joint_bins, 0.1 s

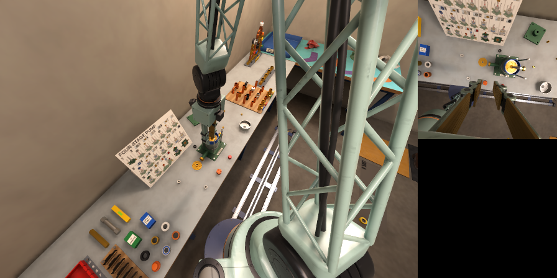R joints -22 28 138 -2 14 -30, 501 189 1143, 2 0 -100, 81 -58 2, 37. Torso joints 342. Base. Head -2 55. Camera 52 207 1761, 58 -2 -82, -4 -100 0

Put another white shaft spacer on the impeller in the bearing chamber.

124 132 136 129 116 131 53 128 128 128 128 128 128
